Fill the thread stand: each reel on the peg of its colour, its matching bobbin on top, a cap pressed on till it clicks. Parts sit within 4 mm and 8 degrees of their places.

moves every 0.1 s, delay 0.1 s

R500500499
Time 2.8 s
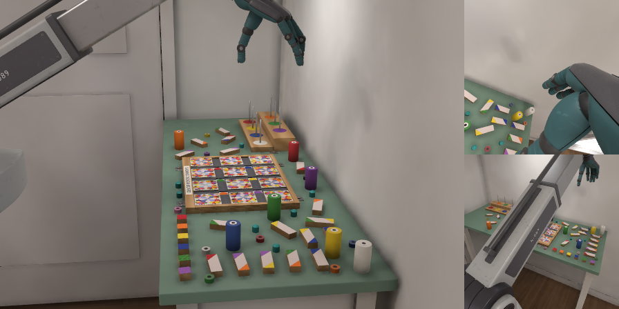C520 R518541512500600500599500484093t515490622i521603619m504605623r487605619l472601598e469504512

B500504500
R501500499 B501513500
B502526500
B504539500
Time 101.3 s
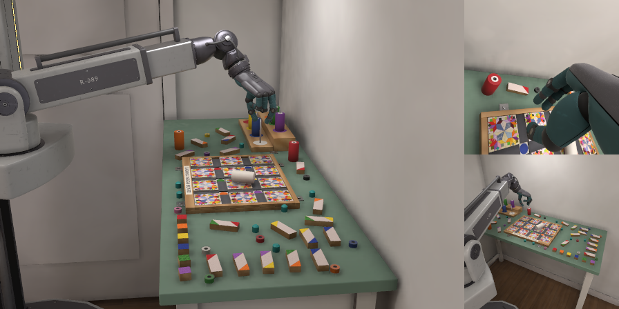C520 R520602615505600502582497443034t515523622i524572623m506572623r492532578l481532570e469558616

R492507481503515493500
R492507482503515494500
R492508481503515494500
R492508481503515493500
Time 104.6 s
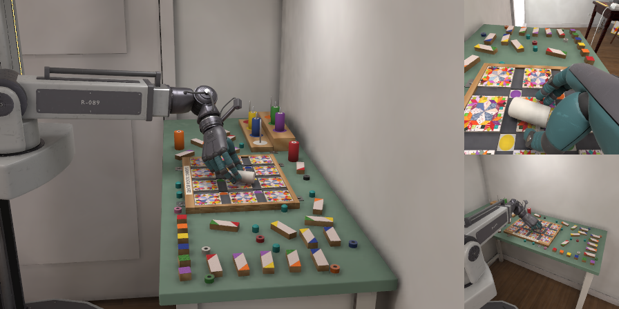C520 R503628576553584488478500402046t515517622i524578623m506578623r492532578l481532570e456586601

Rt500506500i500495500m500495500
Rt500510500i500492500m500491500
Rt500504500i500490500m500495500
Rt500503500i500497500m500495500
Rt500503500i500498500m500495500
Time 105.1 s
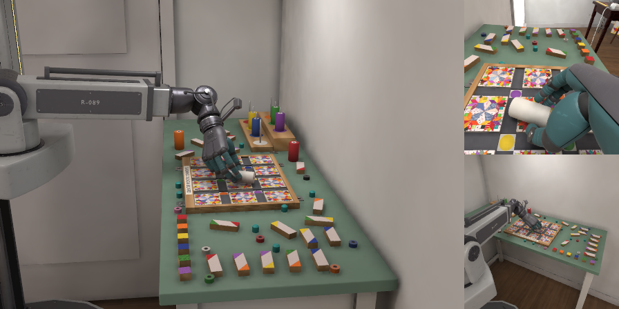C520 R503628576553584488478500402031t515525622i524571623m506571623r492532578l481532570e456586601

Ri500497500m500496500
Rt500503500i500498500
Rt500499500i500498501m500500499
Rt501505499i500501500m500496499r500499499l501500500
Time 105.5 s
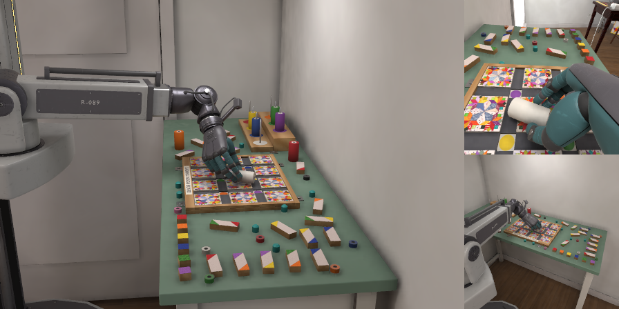C520 R503628576553584488478500402028t515526622i524568623m506568623r492532578l481532570e456586601

Rt501511497i499498499m500493498r500499496l501499497
Rt502515496i499496499m500492498l502499496
Rt501512497r500499496
Rt500512497i500494499m500491498r500499496l502500496
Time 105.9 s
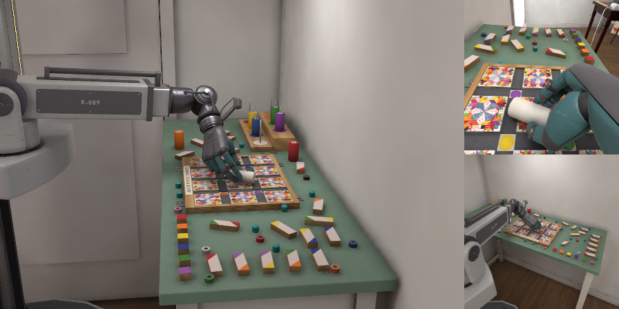C520 R503628576553584488478500402026t515528622i523568623m506568623r492531576l482531568e456586601

Rm500490497r500499496l502500496
Rr500499496
Rt500511497i499496499m499492497r500499496l501499496
R501499499t500508498i499497499m499494498r500499496l500499496
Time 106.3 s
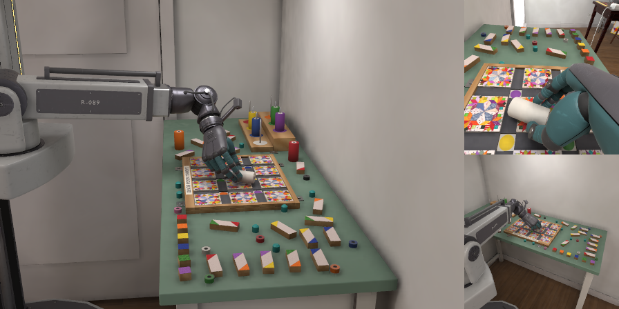C520 R503628576553584488478500402025t515527622i524567623m507567623r492530572l484531563e456586601

R501490499t500507498i500498499r500499496l500500497
R500480499r500500496
R500475499500499500500t500510498i500497500m500493498
R501477500499499501500t500514496i499496499m500491497r500500497
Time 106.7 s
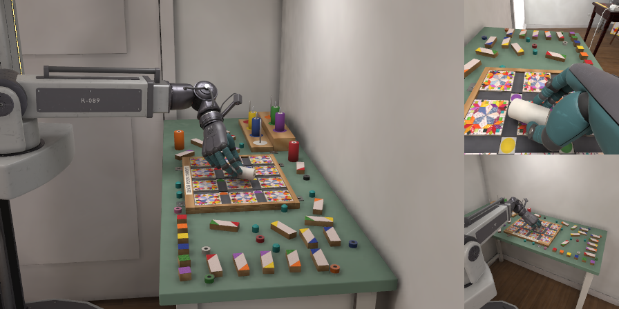C520 R503623576553584488478500402025t515527622i524567622m506567623r492529568l483531559e456582601

R504486504496496505500t500515496r500500497l500500499
R506495509494492509500t500513496i499496499r500500496
R507499511493490511500t500511497i500497500m500492498
R507500511492489512500m500491497
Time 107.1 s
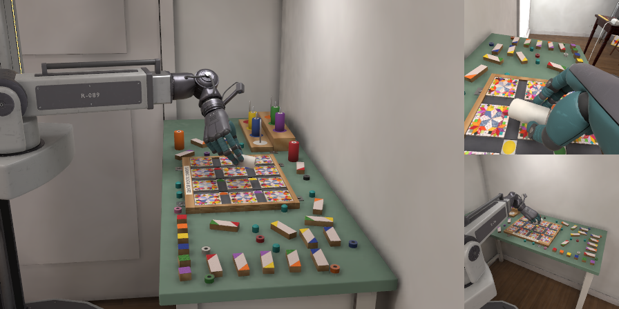C520 R504616579546588487487492401025t515528622i523567622m506568624r492529565l483531557e459577605

R507500511492489511500l501500500
R507500511492490511500t500509497i500497499m499492497
R506500511492490511500t499507498i500499500m499494498l501500501
R506500512493490511500t499505499r499501500l501500503
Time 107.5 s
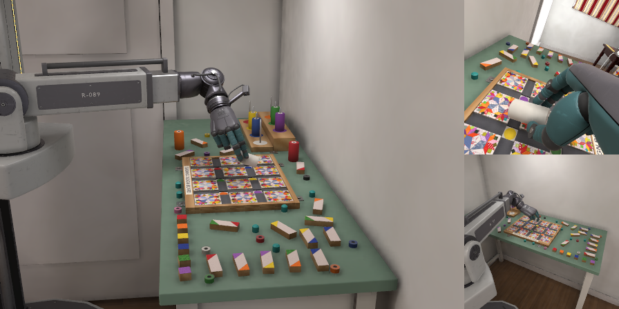C520 R507617583534592482503480402025t515528622i524567623m507568624r492529564l483531557e462577609

R507500511493490511500t499507498m500494498r499501502l500500504
R507500511492489511500
R506501512492489512500t500506498i500500499m500495498l500500503
R506501512492490512500t500505499r500500501l501500503
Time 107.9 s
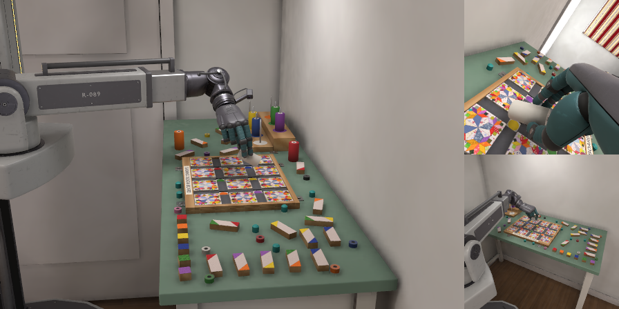C520 R509617589521595475523471407025t514527622i524567623m506568624r492530567l483531559e465578615

R507500511493490511500i500501500r500500502l501501504
R507500512493490511500t500509498i499498500m500493498
R506501512492490511500t501514496i499496499m500491497r500500498l501500501
R506501512492490511500t501515495i499495499r500499496l501500498
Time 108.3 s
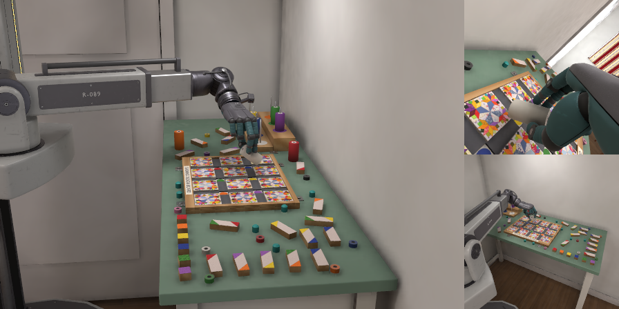C520 R511617594509594466543466416026t515527622i524567623m506567623r492530570l483531562e469579621

R506501512493489511500t501514496l501500497
R506501512493489511500m500490497r500499496l501500497
R506501511492490511500r500500496l500500498
R506501511492490512500t500513496l500500498
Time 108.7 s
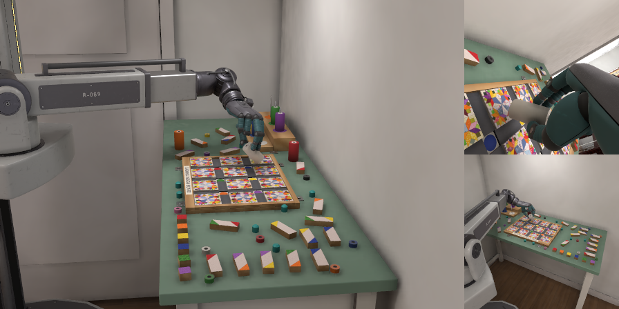C520 R513617600499589455562465429024t515528622i524567622m506568623r492529567l483531559e471580627

R506501512493490512500
R506500512493490511500t500512497i500497500m499491497r499500498
R506501512492489511500t500511497l501500500
R506501512492489511500m499492497
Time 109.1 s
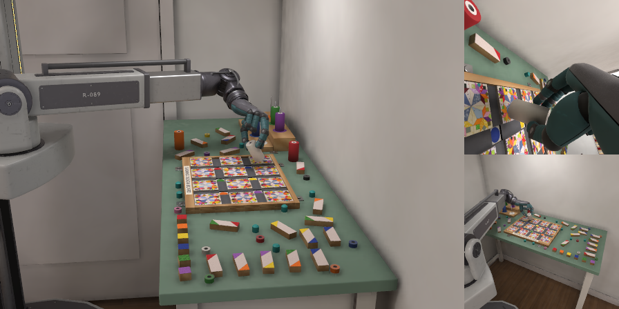C520 R515617605492582444577470444024t515528622i524567623m507568624r492529564l483531557e474582633

R506501512493490511500t500509498i499498500
R505501512493490511500t499507499i500499500m500494498l501500501
R505501512492490511500t499505499r500501501l501500503
R505502511492490511500t499504499i500501500m500495499r500501503l501500505
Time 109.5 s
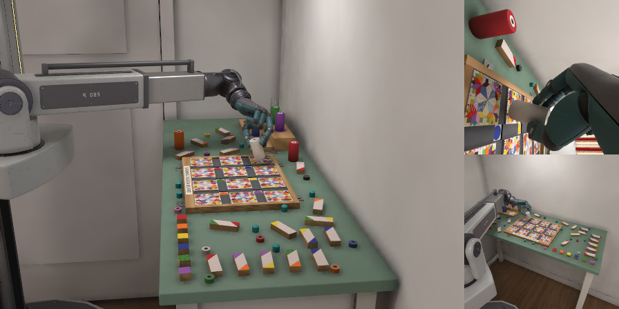C520 R518617611488571431591480463025t515527622i524567623m506568623r492529564l483531557e476584640

R505502511492490512500m500496499r500501504l501500506
R505501512493490512500t500504499r499501505l500501506
R505501512493489511500t500503499r499500504l500501505
R505502510493490510500r499500504l500501505
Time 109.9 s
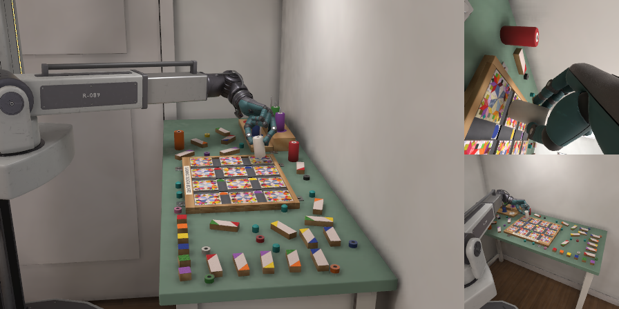C520 R519618616487561422597492478026t515527622i524568623m506568624r492530569l483531562e477585644

R503505506496494507500m500496499r500500503
R501508502t500503499l501501504
R500506499500500500500t500504499
Rt500505499r500500499l501500501
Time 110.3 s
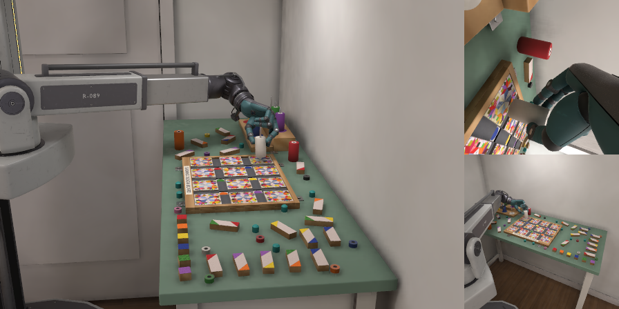C520 R521620619489555417599501488027t515526622i524568623m506568624r491530574l482531566e477587647

Rt500506499i500499500r500500498l500500499
Rm500495498r500500497
R501501499r500500497l501500499
R501504499t499504499
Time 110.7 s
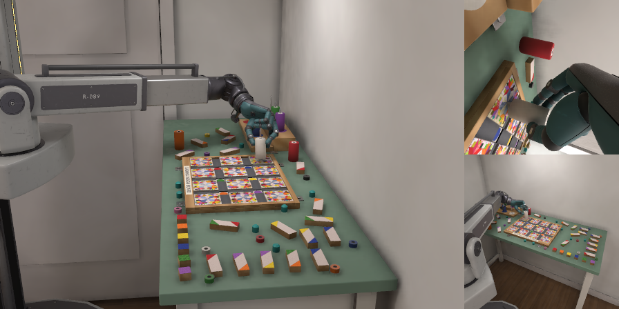C520 R520620619489554417599500487026t515527622i524568623m506568624r492530574l482532566e477588647

R500507499i500500499m500496499
R500506499t499503499i500501500r500500499l500500501
Rm500497499r500500501l500500502
Rt501507498i500499500m500495498r499500500
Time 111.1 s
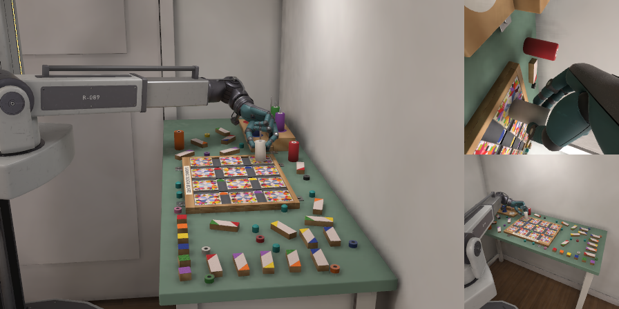C520 R520622618489554417599500487026t514526622i524568623m506568624r492530573l483531565e477590647

Rt502510498i500497500m500493498r500499497l501500499
Rt501507498m500495498r500499497l501500498
Rt500502500i500501500m500498500r500500499l500500499
Rt500499500m500501500r500501501l500500501
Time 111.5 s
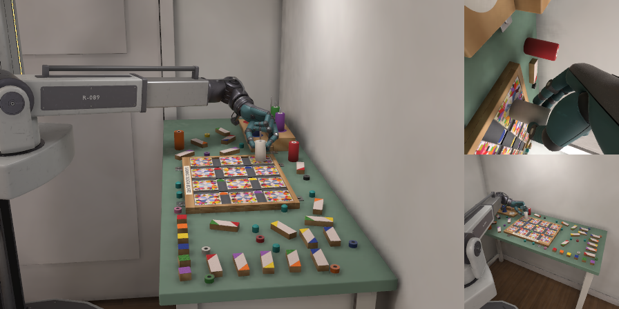C520 R520622618489554417599500487025t514527622i524567623m506568624r492530572l483531565e477590647

Rt500498500i500502500
Rt500498500i500502500m500501500
Rt500498500i500502500m500501500
Rt500497500i500504500m500503500
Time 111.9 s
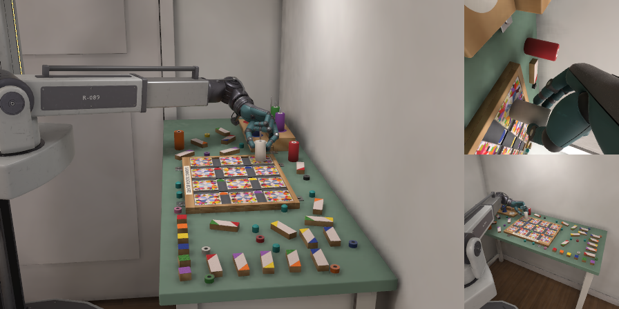C520 R520622619489555417599500487030t513525622i524569623m506569624r492531574l482531565e477590647

Rt501494500i500507500m500507500r500500501l500501502
Rt501492500i500508500m500509499r500500502
Rt501494500m500506499r500501503l500501502
Rl500501502
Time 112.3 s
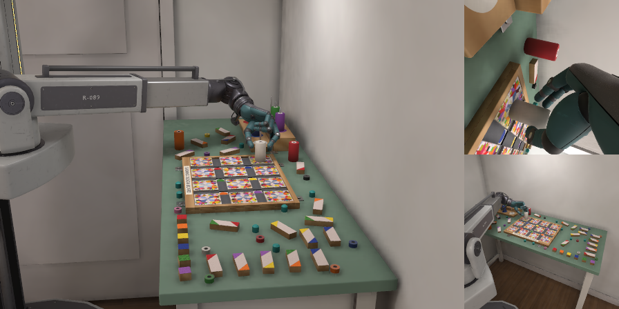C520 R520622618489554417599500487043t514519622i524577623m506577623r492531575l482532567e477590647

Rr500500502l500501504
hold
Rl500500502
Rl500500501
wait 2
R501490504
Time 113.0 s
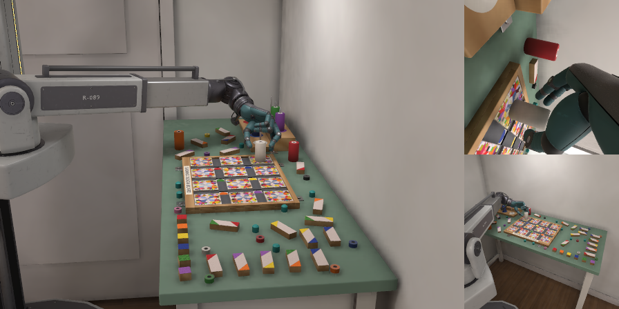C520 R520622618489554417599500487047t514516622i524578623m506578623r492531578l482532570e477590647

R502479509
R502476511
R502478510501500500500
R502486503507501499500
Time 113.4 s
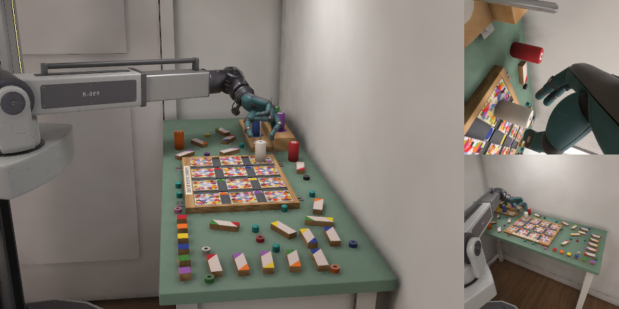C520 R521614623489555417599500487047t514516622i524578623m506578623r492531578l482532570e478584650

R501493497513501498500
R500497494515500498500
R499497494516500497500
R499498493516501497500
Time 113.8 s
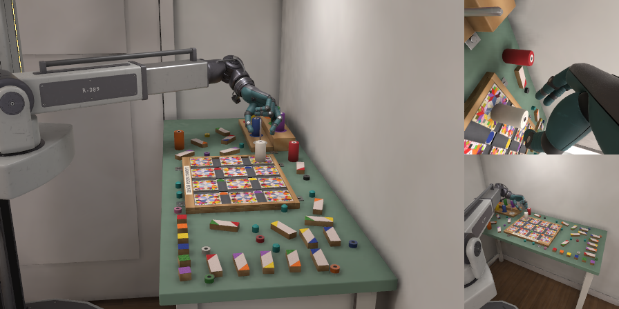C520 R521612622491572431599500487047t514516622i524578623m506578623r492531578l482532570e477574644

R500498493516501498500
R500498494516501498500
R500498493516501497500
R499498493516500497500
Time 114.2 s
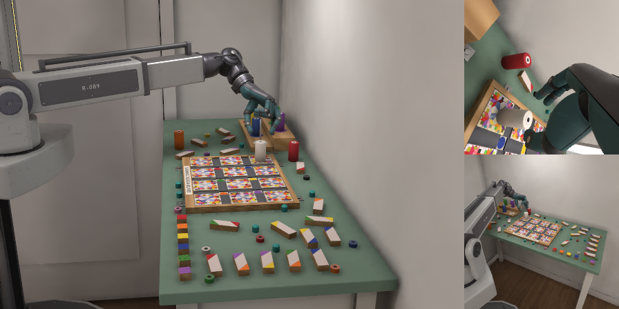C520 R521611621493587451599499485047t514516622i524578623m506578623r492531578l482532570e475568633

R499498493516500498500
R500498494516501498500
R500498493516501497500
R499499493516501497500
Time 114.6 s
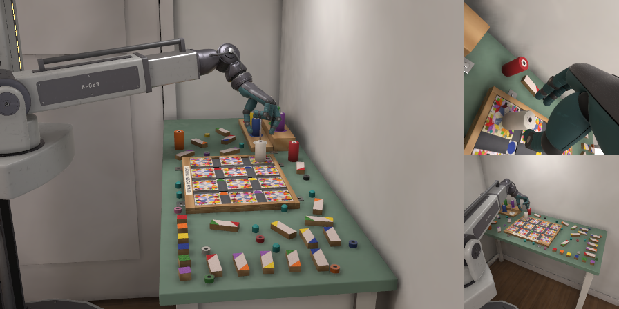C520 R520611619496596473599500484047t514516622i524578623m506578623r492531578l482532570e472564622

R499499493516500498500
R500499493517500498500
R500499493515501498500
R500500495509501498500
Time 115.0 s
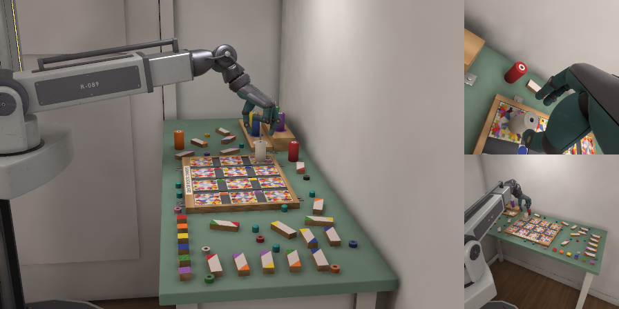C520 R520611617499600495599500484047t514516622i524578623m506578623r492531578l482532570e470563613

R500500498503500499500
hold
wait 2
R501500499
R501504497t501503500i500498500m500498500
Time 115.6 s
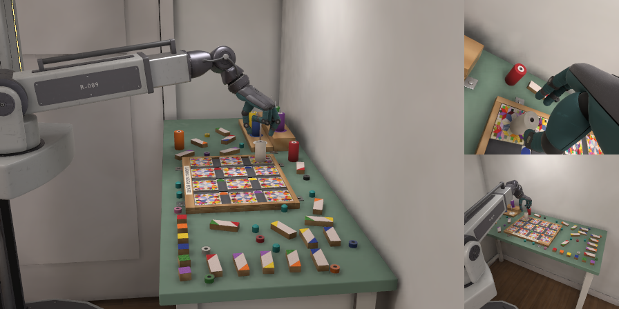C520 R520611617500600500599500483047t514516622i524578623m506578623r492531578l482532570e469564609

R500511494t501504500l501500500
R499515493t500501500m500499500
R500517496t500503500i500498500m500498500
R500516498t500500499i500499500m500499500l500500501
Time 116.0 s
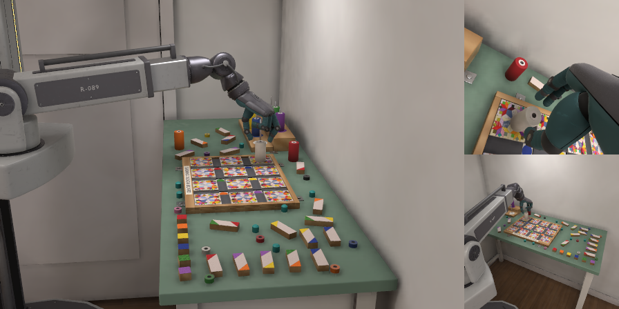C520 R520617615500600500599500483043t515519622i524576623m506576623r492531578l482532570e468568607

R500513499t500500499
R500507499t500499500
R501503499
hold
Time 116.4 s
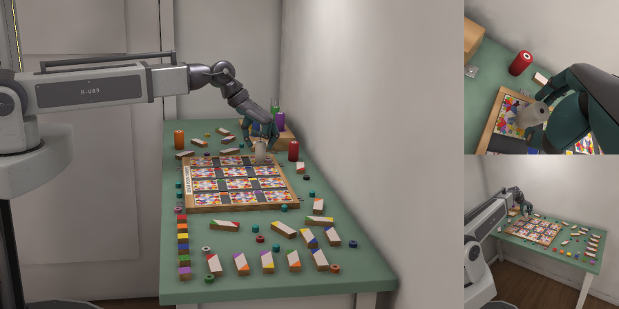C520 R520620615500600500599500483042t515519622i524576623m506576623r492531578l482532570e468571607

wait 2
Rt500504500i500496500m500497500
Rt500505500i500494500m500495500
Rt500505500i500494500
Rt500504500i500494500m500495500
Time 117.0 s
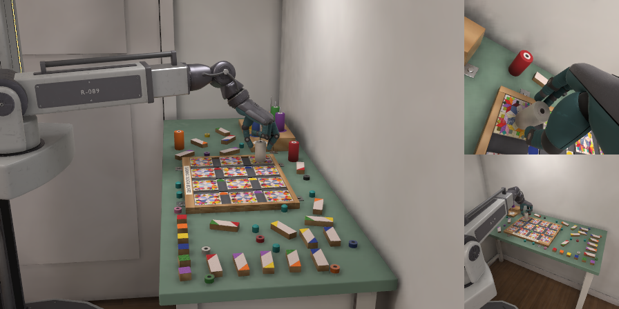C520 R520620615500600500599500483037t515521622i524573623m506573623r492531578l482532571e468572607

Rt500504500m500495500
Rt500504500
Rt500502500i500497500m500499500
Rt501506498i499495499m500498499r500500498l501500499
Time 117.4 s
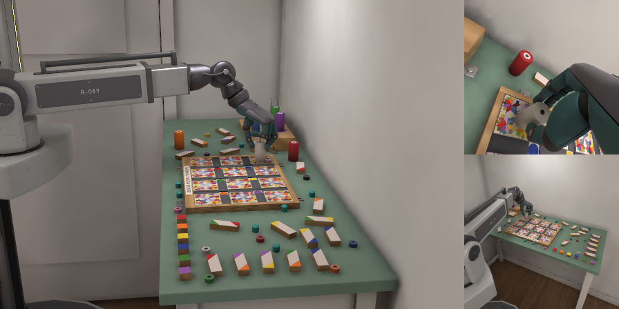C520 R520620615500600500599500483027t515526622i524568623m506567623r492531578l482532571e468572607

Rt501511496i499492498m500495498r500499496l502499496
Rt501512496
Rr500499496l502499496
Rt501511497r500499496l501499496
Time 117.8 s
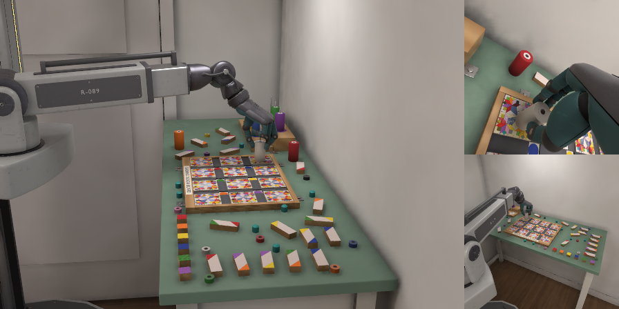C520 R520620615500600500599500483024t515527621i524566623m506566622r492530575l483531567e468572607

Ri499493499m500495498r500499496l501499496
Rt501507498i499495499m500497499r500499496l501499496
Rr500499496l501500496
R500495499m500498499r500499496
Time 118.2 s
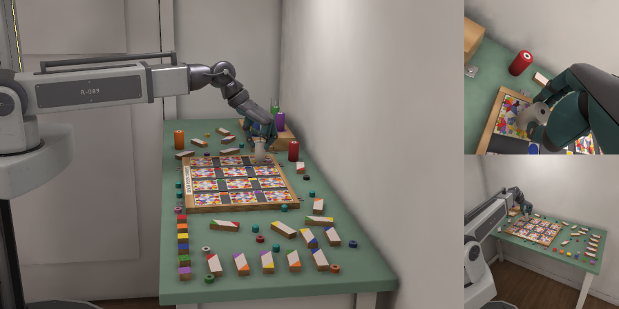C520 R520620615500600500599500483024t515527621i524566623m506566622r492529572l483530563e468572607

R500488500r500499496
R501481507r500499496l500500498
R502475519
R502473531
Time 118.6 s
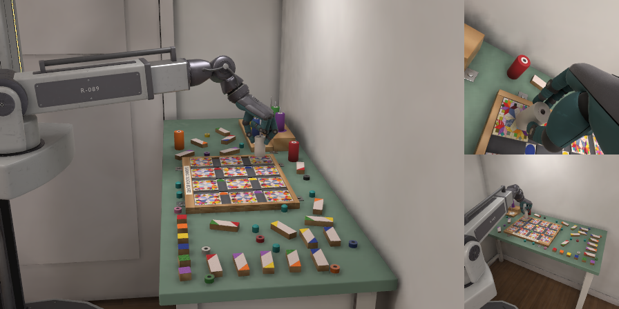C520 R520614618500600500599500483025t515527621i524566623m506567622r492528567l483530559e469565611

R503473538t501508498m500497499r499500497l500501499
R503474541t501510498i499494499m500496499
R503476543t501511497i499493499
R503479543t501512497m500495499r500501498
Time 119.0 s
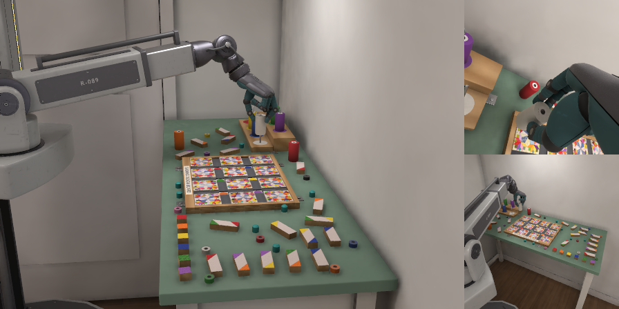C520 R521604633500600499599500483025t515527621i524566623m506567622r492528565l483531557e471558623

R503482544t501512497i499491499m500494499
R503490538i499491498
R502501528
R501506516t501509498i499494499m500497499
